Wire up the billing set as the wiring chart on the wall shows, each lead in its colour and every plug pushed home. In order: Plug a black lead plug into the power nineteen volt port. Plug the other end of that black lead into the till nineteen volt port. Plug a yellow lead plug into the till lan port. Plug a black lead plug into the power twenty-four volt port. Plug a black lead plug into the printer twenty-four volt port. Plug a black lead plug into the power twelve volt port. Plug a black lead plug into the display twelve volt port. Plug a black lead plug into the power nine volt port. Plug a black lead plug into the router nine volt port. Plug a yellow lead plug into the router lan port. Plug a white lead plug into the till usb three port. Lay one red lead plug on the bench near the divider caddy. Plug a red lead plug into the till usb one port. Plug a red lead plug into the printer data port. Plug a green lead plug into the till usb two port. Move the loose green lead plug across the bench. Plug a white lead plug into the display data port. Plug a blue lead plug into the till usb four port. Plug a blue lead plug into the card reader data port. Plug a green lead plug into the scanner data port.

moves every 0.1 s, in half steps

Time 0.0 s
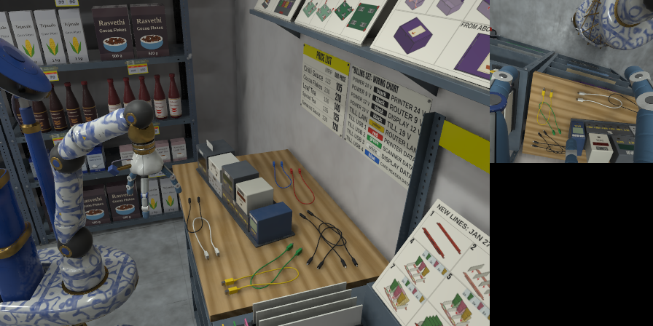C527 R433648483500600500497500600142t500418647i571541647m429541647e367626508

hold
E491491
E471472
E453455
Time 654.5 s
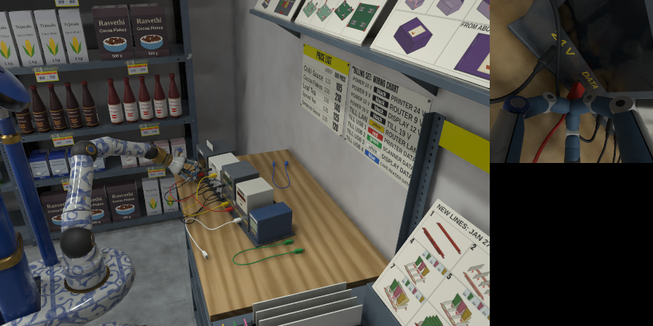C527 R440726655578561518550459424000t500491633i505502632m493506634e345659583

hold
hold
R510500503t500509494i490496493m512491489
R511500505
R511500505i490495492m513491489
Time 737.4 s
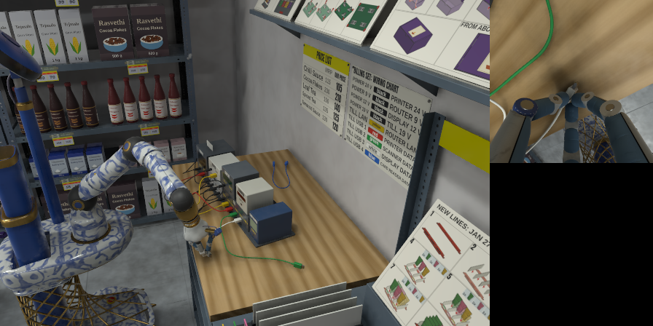C527 R462728520518597514422523442004t500488646i507505647m492505647e400652573

R511500510476500531500t500498501i499499500m502498499e534540530
R511502510476500531500t500497501i498498500m502497499e536546527
R511504510478500532500t500495500i499498500m502497499
R509506509478500532500t500495499i499499499
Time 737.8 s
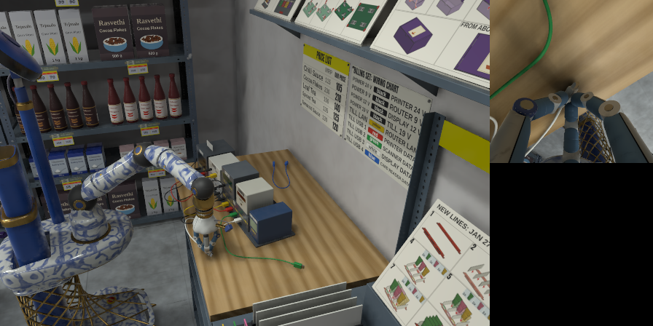C527 R464727521496600497420495440004t500486647i507504647m493503646e406661578

R510506507477500529500
R507504508482500523500
R506502505491500513500t500507500i500501500m500502501
R506502505t500512500m499503501
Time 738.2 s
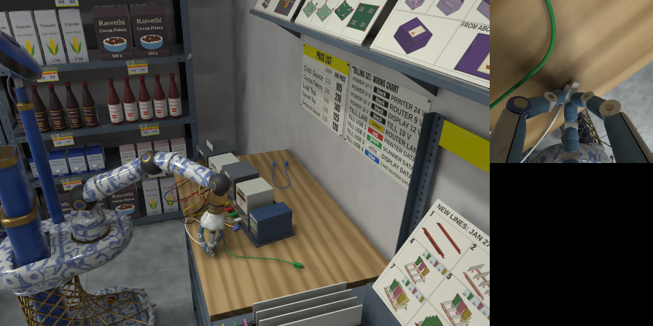C527 R465727522480597484423474442006t500483647i508504647m494503646e411669579

R506502505t500513500m498504502
R506504505t500513497i499498499m498501501
R505508503503500499500t500508496i498494498m498497500
R502510501510500489500t500502495i497490497m499492498
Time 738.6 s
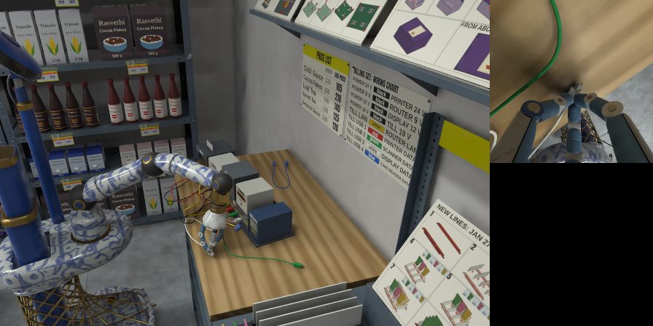C527 R466727523479597484423474442004t500493647i508509647m493509648e412670578

R500510500519500478500
R499508497528502483500t500489500i499494499m501493498
R500504496532502493500t500491502m502496500
R502504496522500500500t500496502i501500501m502499500
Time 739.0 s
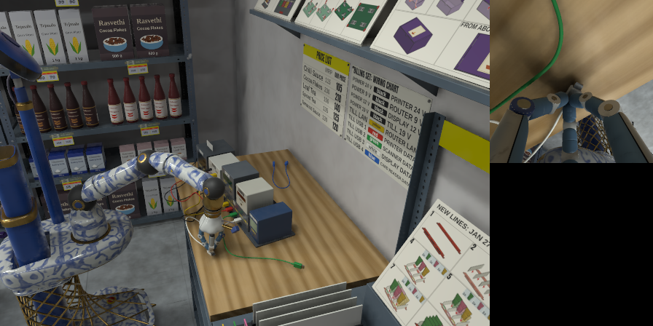C527 R467728523489599502420493440004t500485646i505502645m492501646e409666572

R502504501509500500500t500501501i503502503m502502500
R501504503t500503500i505505504m503505500
Ri506506504m502504500
Rt500500497i510508496m495505494
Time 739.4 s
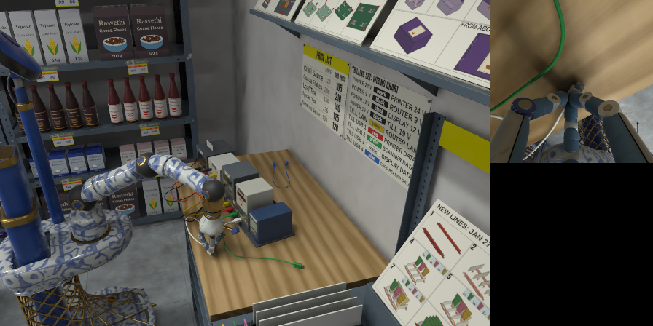C527 R467728523490599506420495440003t500486647i506503646m492504647e409666570

R500512504503500495500t500494489i517511481m487507488
R499518506503500490500t500491488i520512480
R498514508500500491500i514507489m492504492
R498510508496500494500t500496497i503501501
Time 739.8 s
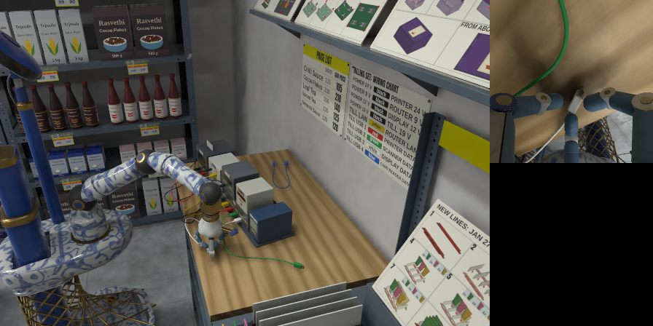C527 R467731524495600507420500440030t500479635i523514627m482510635e408664573

R499506506494500495500t500499499i496498505
R500502504494500495500t500500499i495497504
R500500504494500495500
R501500503494498495500t500500499
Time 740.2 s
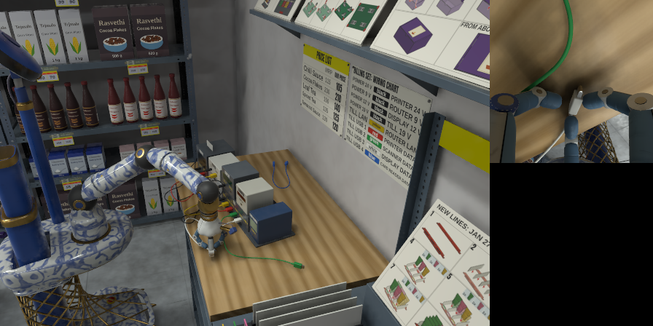C527 R467732525499600502420500440028t500478634i520512633m482511633e407661578

R499500502493492496500t500500499
R497500501495484497500
R497500501496480498500
R496500500498480499500
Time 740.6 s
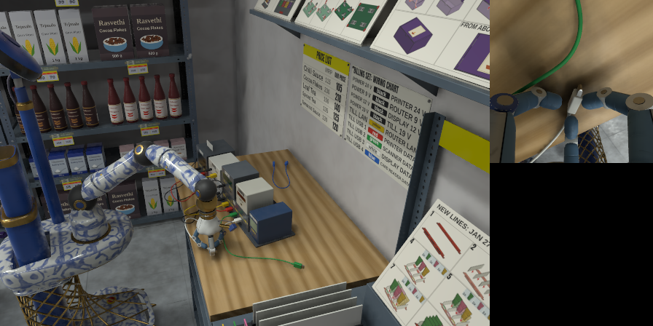C527 R466732526501600498427500432028t500478633i519511633m481511633e405659581

R496500498496482498500
R496500498494482495500e495492515
R496502500494482495500
R496502500493482496500
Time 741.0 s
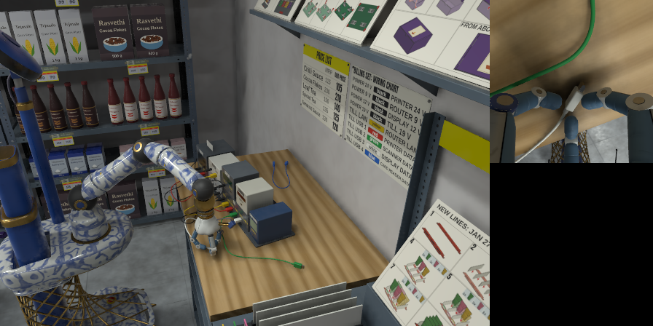C527 R466732525504600496436499423027t500478633i519511633m481511633e404657583

R498502499491482496500
R498502499489482495500
R496502498489482495500
R496500498489482495500
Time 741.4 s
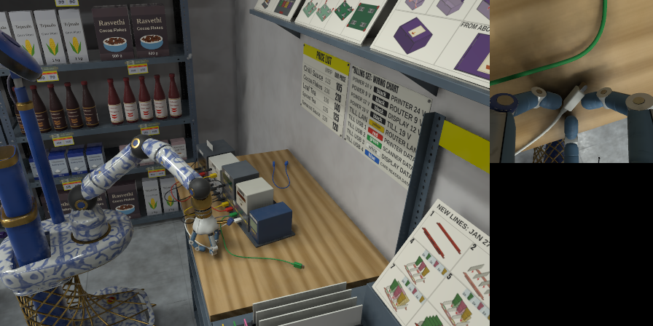C527 R465733525508599490447495415027t500478633i519511633m481511633e401655586

R498500499487484494500
R498502499486484493500
R496504498484484492500
R497502496486486493500
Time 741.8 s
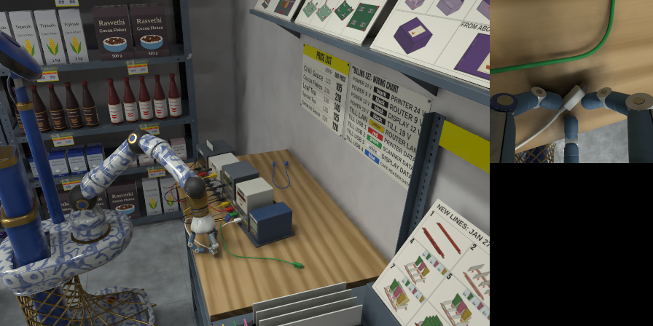C527 R465733524515597482458489410027t500478633i519511633m481511633e398651591

R498500499491492496500
hold
R500500500
hold
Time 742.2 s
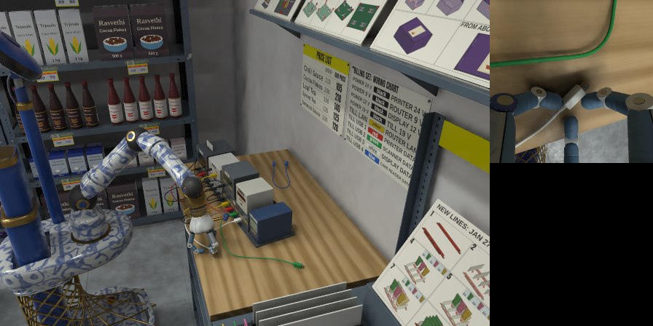C527 R465733524518596477463485408027t500478633i519511633m482511633e396650592

hold
R502474501499492506500
R505450503497486514500
R507458504495480520500
